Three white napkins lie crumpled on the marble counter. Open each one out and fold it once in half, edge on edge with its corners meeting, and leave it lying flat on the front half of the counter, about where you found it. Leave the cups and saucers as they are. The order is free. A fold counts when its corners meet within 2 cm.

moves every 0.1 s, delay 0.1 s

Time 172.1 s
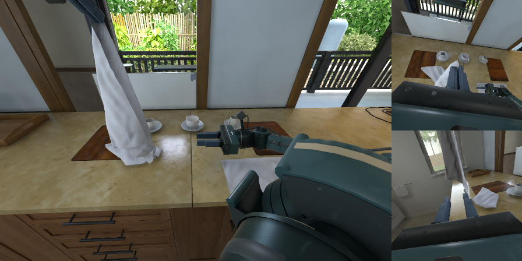C533 R499579360400500499499500600030e605562308 L444495359508557581600501490002e451483243 E453534

hold
hold
hold
hold
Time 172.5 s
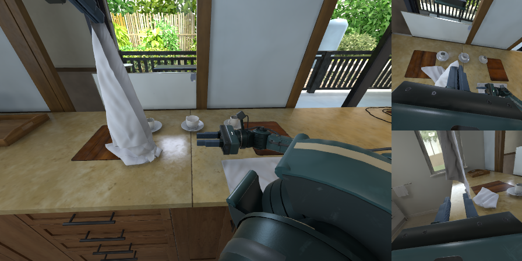C533 R499579360400500499499500600030e605562308 L444495359508557581600501490002e451483243 E453534

hold
hold
hold
hold
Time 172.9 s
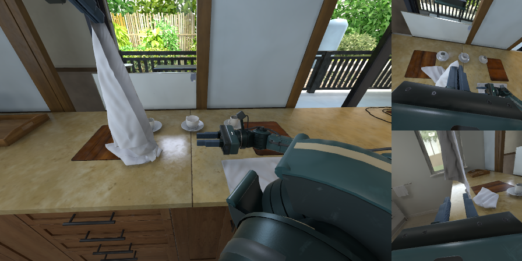C533 R499579360400500499499500600030e605562308 L444495359508557581600501490002e451483243 E453534

hold
hold
hold
hold
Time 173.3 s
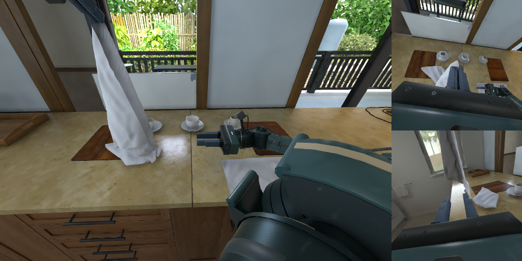C533 R499579360400500499499500600030e605562308 L444495359508557581600501490002e451483243 E453534

hold
hold
hold
hold
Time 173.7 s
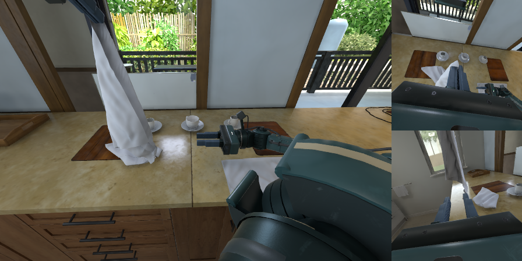C533 R499579360400500499499500600030e605562308 L444495359508557581600501490002e451483243 E453534

hold
hold
hold
hold
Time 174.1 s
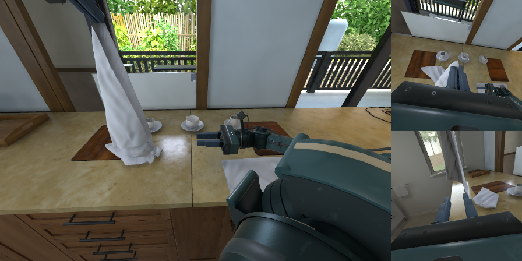C533 R499579360400500499499500600030e605562308 L444495359508557581600501490002e451483243 E453534

hold
hold
hold
hold
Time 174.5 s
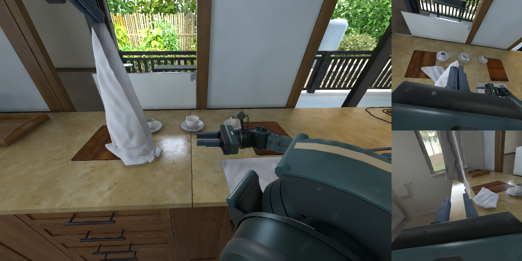C533 R499579360400500499499500600030e605562308 L444495359508557581600501490002e451483243 E453534

hold
hold
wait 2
R493499498500498500497
R484497495500496500500
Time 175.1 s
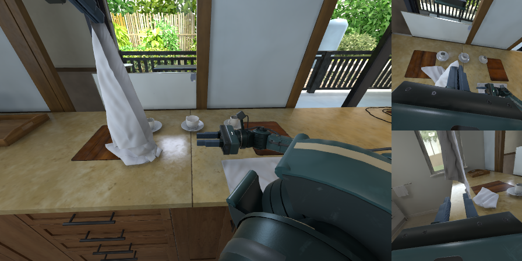C533 R499579360400500499499500600030e605562308 L444495359508557581600501490002e451483243 E453534

R471495492500493500500
R460494489500490500497
R454493487500488500500e478484545
R453492487500488500500e471473550
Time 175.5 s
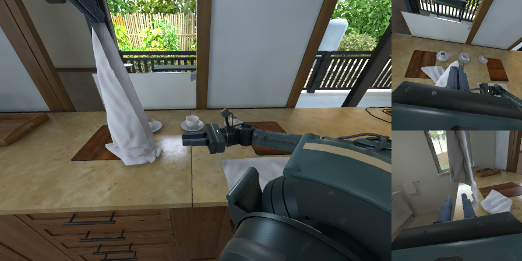C533 R485576356401500486486500599024e600560318 L444495359507557582600501490002e451483243 E453534

R458493488500491500500e469469545
R464496489500493500500e470472536
R471498491500496500500
R477499494
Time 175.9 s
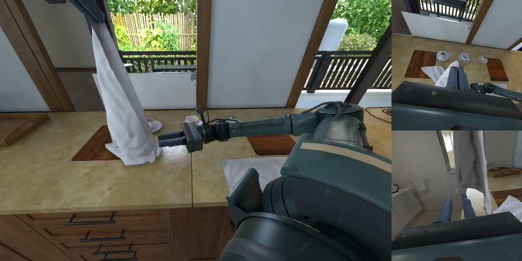C533 R466574350404500472472500596024e584547340 L444495359507557581600501490002e451483243 E453534

R482500495
R485500495e488495510
R488499496e491500506 Le500501501
R492500498
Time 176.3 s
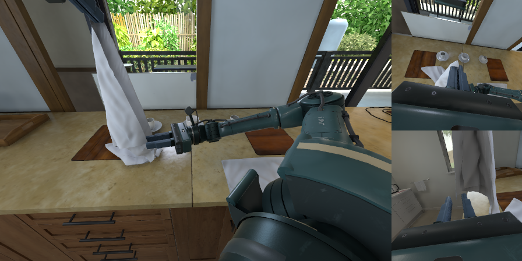C533 R459573348404500472472500596024e578544345 L444495359508558581600501490002e451483243 E453534

R497500500
R499499500
hold
hold
hold
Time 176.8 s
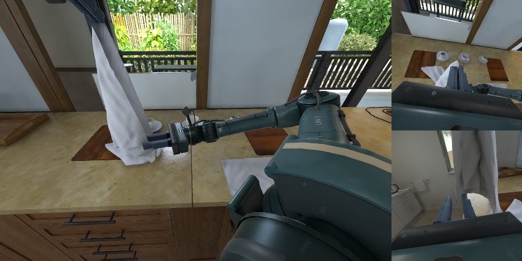C533 R458574348404500472472500596024e577544345 L444495359508558581600501490002e451483243 E453534

hold
R501500501500500500488
R502500501500500500476
R503500501
hold
R501500500
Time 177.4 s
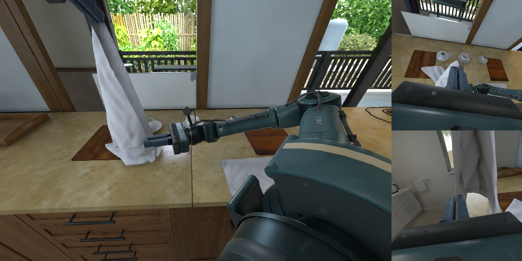C533 R458574348404500472472500596003e578544345 L444495359508557581600501490002e451483243 E453534

hold
hold
hold
R503496502500501499500 L499503498
R506492506500503498500 L497507496500501500500
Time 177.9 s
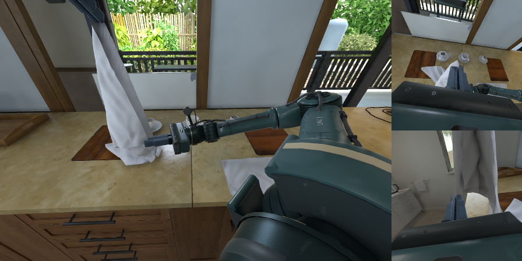C533 R459573348404501473473500596002e579544344 L444496359507558581600501490002e451483242 E453534

R511486509500505496500 L494512493500502500500
R515481512500506494500e522506483 L491518490500503500500
R520475517501508492500e524503478 L488524486500505500500e492491491
R524470520501510491500 L486529484500506500500e478493482
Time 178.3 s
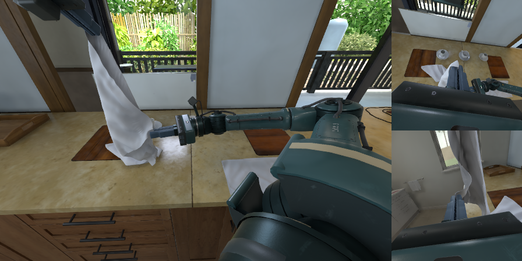C533 R465565354402508482482501598002e588547337 L440504355512558581599500485002e448480237 E453534

R529467524501513489500 L485532483500505500500e470496482
R528464524501513489500 L485533482500506500500e471498484
R524465522500513489500 L487535483501506499500e474501487
R519465520499513490500 L490537485502506499500e472504489
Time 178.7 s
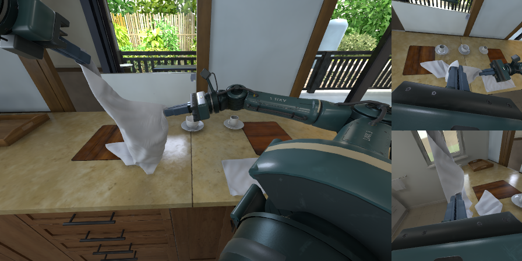C533 R476552363403522499499501600002e595545329 L434516348518557580597500478002e438478231 E453534

R512466515499513490500 L495540488503506499500e469508492
R506466510499513490500 L500541490504507498500e466513496
R499467505498514490500 L505544492505507498500e461521499
R493467501497515490500 L508547495507507498500e455531502
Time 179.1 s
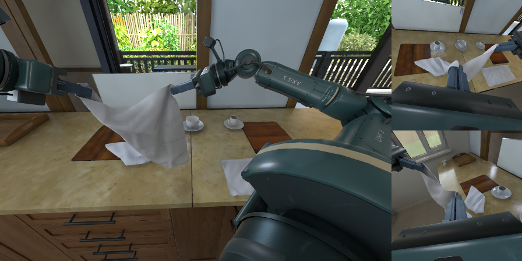C533 R481537368409537516518501598002e595541328 L433534343527552581595499468002e424482227 E453534

R489467499497515490500 L510548496508507497500e450543504
R489467499497515491500 L511547496508507497511e448555504
R490468499498513493500 L509542495508506497500e452562501
R491470498498511493500 L507537493508506497519e460564498
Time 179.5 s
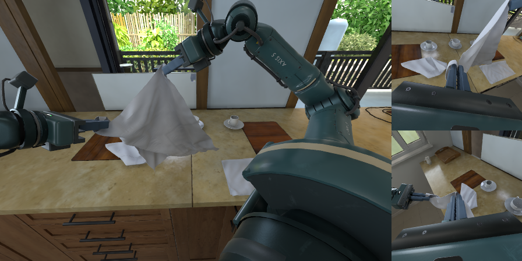C533 R476520367421551534540501591002e576540345 L438557341539540583591499458013e398507228 E453534

R492474497498509494500 L504530491508505497500e468561493
R492477497499507496500 L502524489507503497509
R493481496500504498500 L499517486507502497500
R494483496 L497511484507501496500
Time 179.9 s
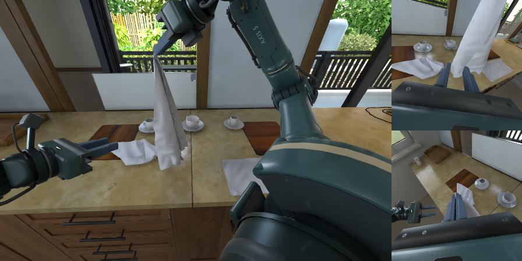C533 R473511366428557540549500587002e562537352 L440568337544530584589500454030e389526225 E453534

R493483497500500499500 L495509479508500496500
R492482496 L494509474508500496500
R491482495 L494510469509499495500
R491482495 L496511466510499495500
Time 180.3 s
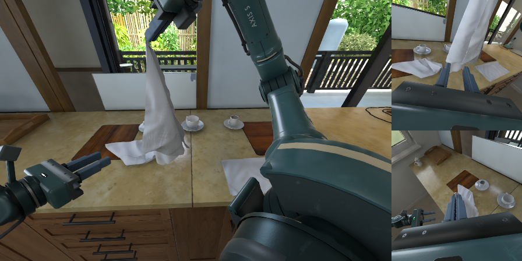C533 R469502364429558540549500587002e551530355 L437573325546515588589500454030e382553209 E453534

R492484496 L497511467509500495500
R494486497 L497509471508500496500e505530466
R496490498 L498506480506500497500
R497494499 L499504487504500498500
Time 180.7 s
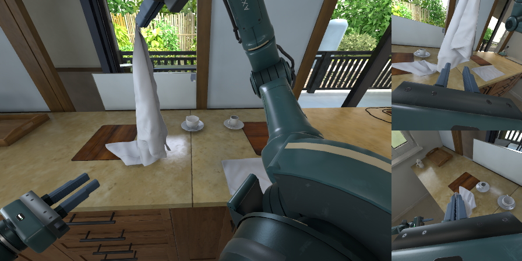C533 R466496363429558541549500587002e545526355 L436577313545502589589500455030e384567194 E453534

R498497500 L500502493
hold
L501500500500500500500
hold
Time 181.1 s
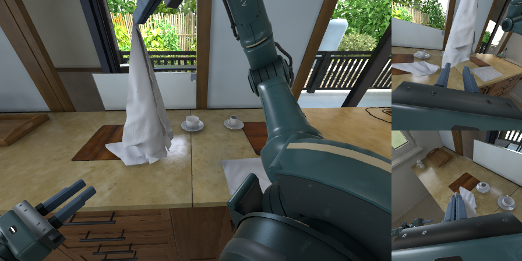C533 R465495363429558541550500587002e544525355 L436577311545500589589500455030e384568192 E453534

hold
hold
hold
hold
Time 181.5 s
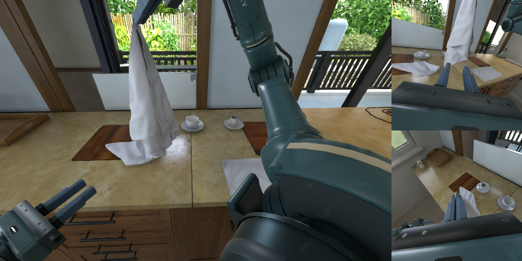C533 R465495363429558541549500587002e544525355 L436577311545500589589500455030e384569192 E453534

hold
hold
hold
hold
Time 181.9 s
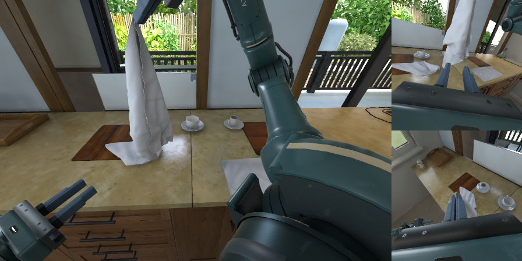C533 R465495363429558541549500587002e544525355 L436577311545500589589500455030e384569192 E453534

hold
hold
hold
hold
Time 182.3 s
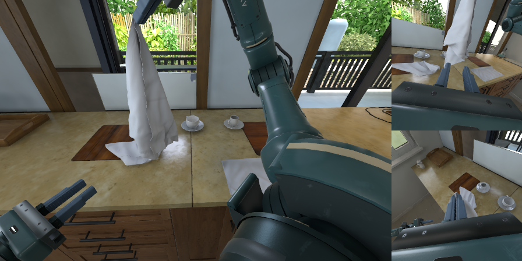C533 R465495363429558541549500587002e544525355 L436577311545500589589500455030e384569192 E453534

hold
hold
hold
hold
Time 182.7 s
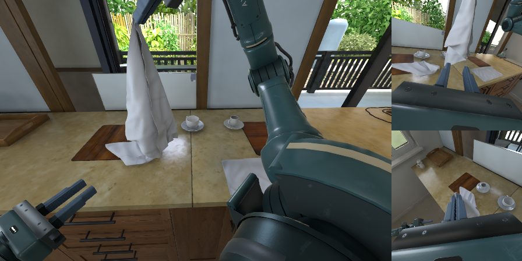C533 R465495363429558541549500587002e544525355 L436577311545500589589500455030e384569192 E453534

hold
hold
hold
hold
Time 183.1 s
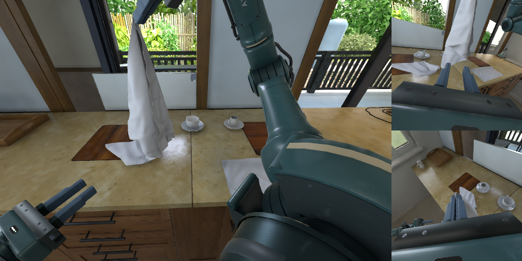C533 R465495363429558541549500587002e544525355 L436577311545500589589500455030e384569192 E453534

hold
hold
hold
hold
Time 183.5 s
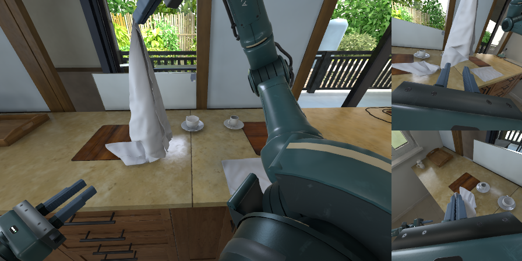C533 R465495363429558541549500587002e544525355 L436577311545500589589500455030e384569192 E453534

hold
hold
hold
hold
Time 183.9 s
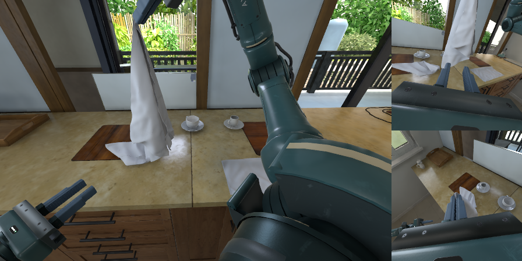C533 R465495363429558541549500587002e544525355 L436577311545500589589500455030e384569192 E453534

hold
hold
hold
hold
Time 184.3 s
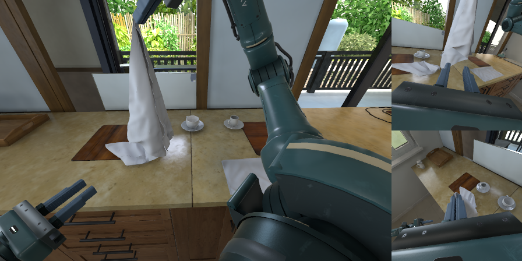C533 R465495363429558541549500587002e544525355 L436577311545500589589500455030e384569192 E453534

hold
hold
hold
hold
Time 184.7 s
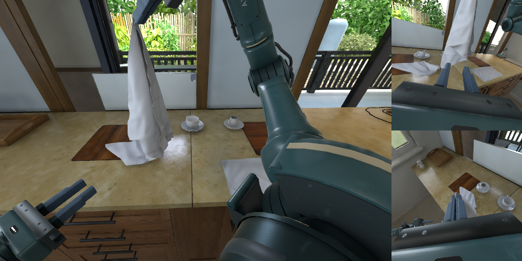C533 R465495363429558541549500587002e544525355 L436577311545500589589500455030e384569192 E453534

hold
hold
hold
hold
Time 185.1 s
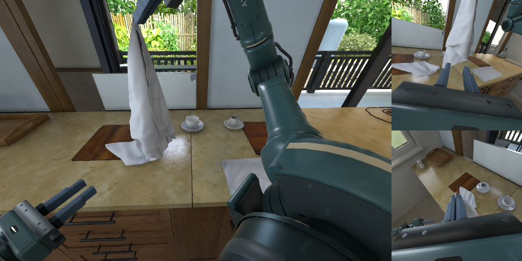C533 R465495363429558541549500587002e544525355 L436577311545500589589500455030e384569192 E453534

hold
hold
hold
hold
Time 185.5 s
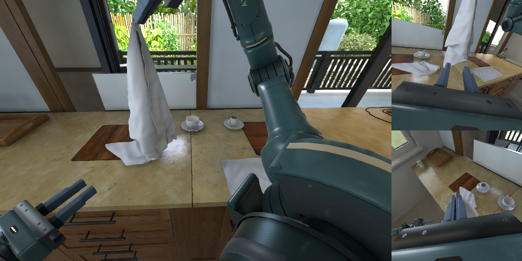C533 R465495363429558541549500587002e544525355 L436577311545500589589500455030e384569192 E453534

hold
hold
hold
hold
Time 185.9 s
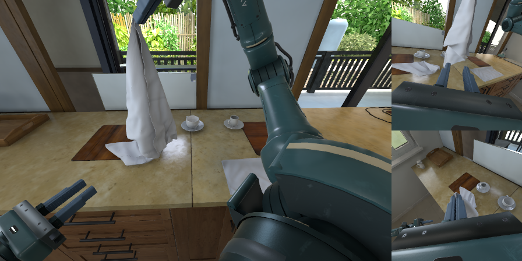C533 R465495363429558541549500587002e544525355 L436577311545500589589500455030e384569192 E453534

hold
hold
hold
hold
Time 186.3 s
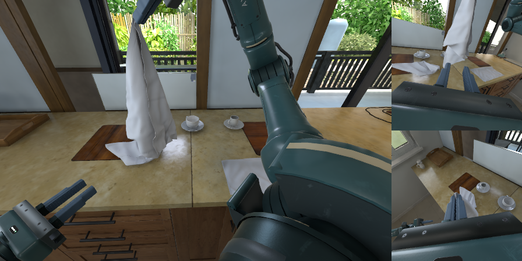C533 R465495363429558541549500587002e544525355 L436577311545500589589500455030e384569192 E453534

hold
hold
hold
hold
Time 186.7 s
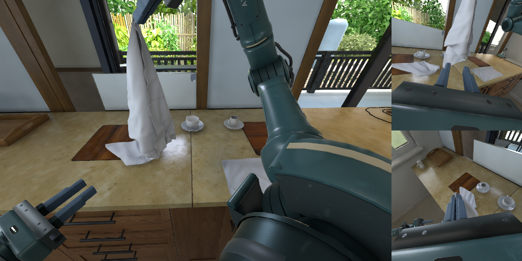C533 R465495363429558541549500587002e544525355 L436577311545500589589500455030e384569192 E453534

hold
hold
hold
hold
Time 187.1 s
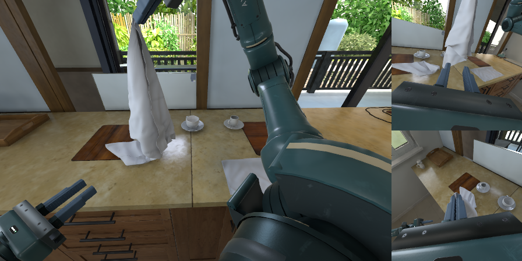C533 R465495363429558541549500587002e544525355 L436577311545500589589500455030e384569192 E453534

hold
hold
hold
hold
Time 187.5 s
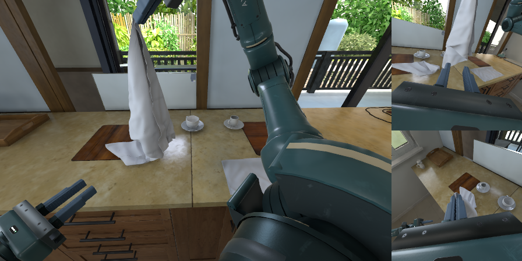C533 R465495363429558541549500587002e544525355 L436577311545500589589500455030e384569192 E453534

hold
hold
hold
hold
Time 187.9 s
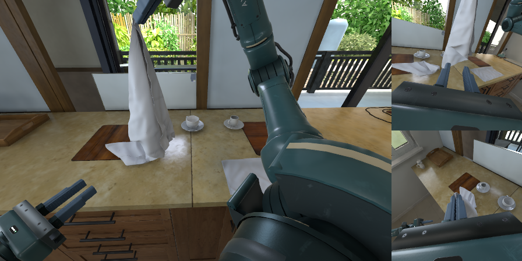C533 R465495363429558541549500587002e544525355 L436577311545500589589500455030e384569192 E453534

hold
hold
hold
hold
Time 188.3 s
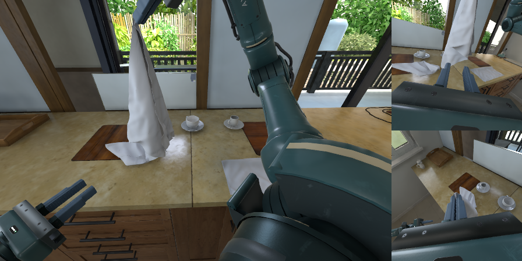C533 R465495363429558541549500587002e544525355 L436577311545500589589500455030e384569192 E453534

hold
hold
hold
R500500500501499500500 L500501500
R500500500502498500500 L501501501
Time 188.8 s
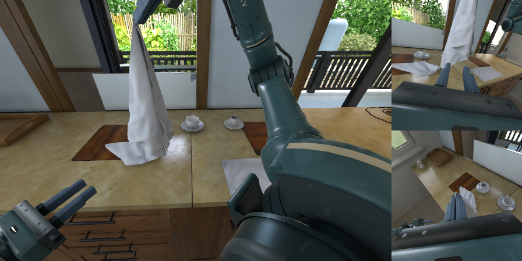C533 R465495363429557541549500587002e545526355 L436577311545500589589500455030e384569192 E453534

R499500500503495500500 L502502501500501500500
R499500501505493499500 L503503501
R499501501506491499500 L504503502500501500500
R498501501507489499500 L504503502500501500500
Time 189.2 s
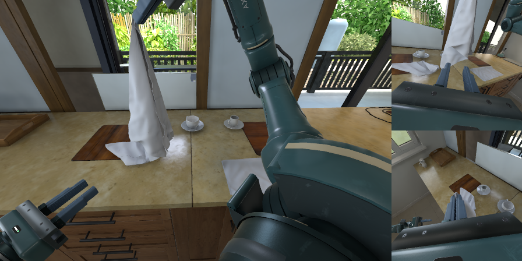C533 R465495363427556538543495590002e545527355 L437578311546500589589500454030e384569193 E453534

R498501501507489498500 L504503502500501500500
R498501501507489498500 L504504502500502500500
R498500501507489499500 L505504501
R498501501507488499500e507502499 L505504501500501500497
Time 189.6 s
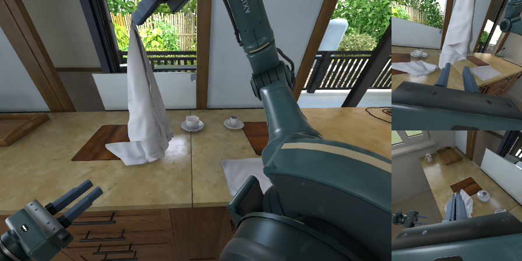C533 R464496363422554532528484595002e547529355 L439580312548500588588500452030e384569195 E453534

R498501501507489499500 L505504501500501500497
R498501500507489499500 L504503502500502500500
R498501500507489498500 L504503502
R498501501508489498500 L504504502500501500500
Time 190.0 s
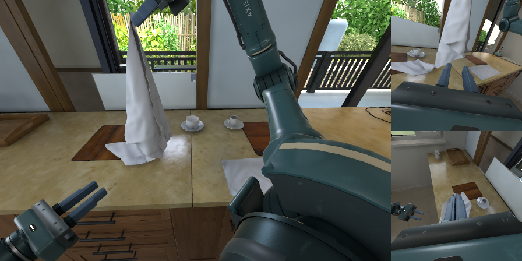C533 R463496363418552524511474596002e549530355 L441581313550500587587500450027e385569197 E453534

R498501501508488499500 L505504501500502500500
R499501501507489499500 L505504501
R499501501507489499500 L505503502500501500500
R499501500507489499500 L504504502500501500500
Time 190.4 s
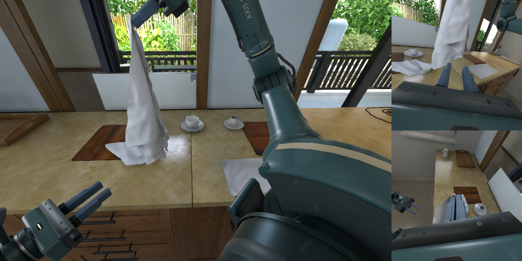C533 R463497364416552515492461592002e549532355 L443583314552500585585500448027e385570199 E453534

R499501500507489498500 L504504502500502500500
R498501500507489498500 L504504502
R498501501507489498500 L504503502500501500500
R499502501507489499500 L505503501500502500500
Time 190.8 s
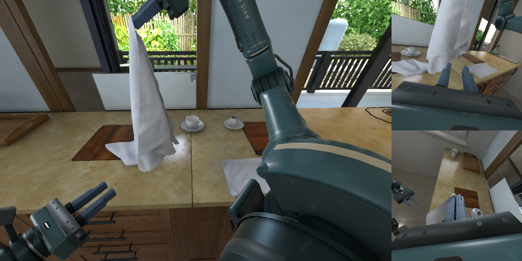C533 R462497364415552508478453585002e548532356 L445585315554500584584500446027e385570201 E453534

R499502500507489499500 L505503501
R499501500507488499500 L505504502500501500500
R499501501507489498500 L504504502500501500500
R499501501507489498500 L504504502500502500500
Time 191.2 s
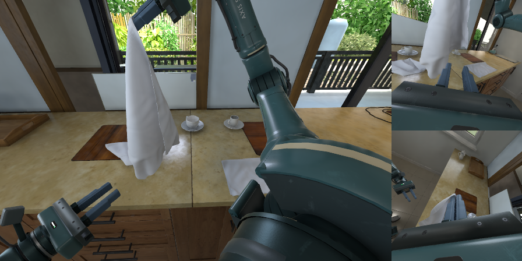C533 R462498364416554498462444573002e545532356 L447586315556500583583500444027e385571203 E453534

R499501500508489499500 L504503501
R500502501508489499500 L505503501500501500500
R500503501507489499500 L505504502499501500500
R499504500506489498500 L505504503499501500500
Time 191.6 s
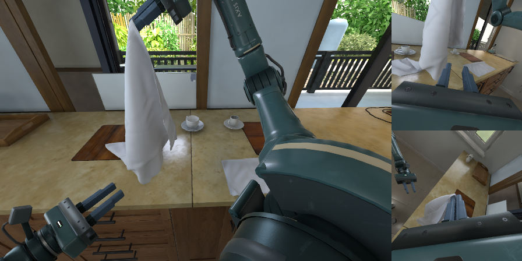C533 R461499365418556490449437559002e542532357 L449588316557500582582500443027e386571205 E453534

R499506500507490498500 L504504504500501500500
R500508500507490499500 L505505505
R500511500506490499500 L506504506
R500514501506490499500 L505504507
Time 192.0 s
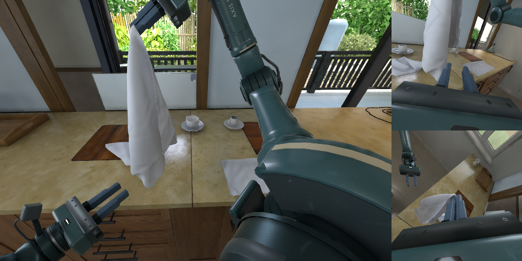C533 R461502365421559483440433543002e540533357 L452590318559500581581500441027e387572208 E453534

R500515500506491499500 L505504507
R500515500506491499500 L505504507
R501513500505492499500 L504504506
R501511500504493499500 L504504505
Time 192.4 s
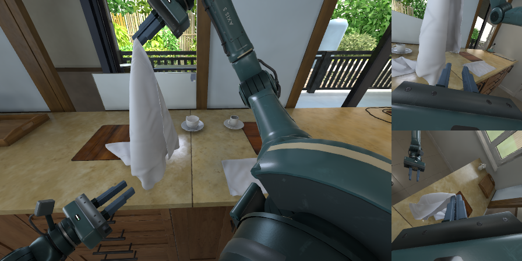C533 R461508365425562479434430530002e540535357 L453591321558500581581500442027e388574211 E453534

R500508500503495499500 L503503504
R500505500502497499500
R500503500 L501500501
hold
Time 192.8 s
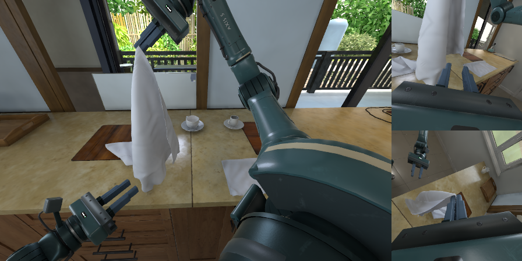C533 R461511365427564476431430521002e540537357 L455592323558500581581500442027e389575213 E453534

L500500500
hold
hold
hold
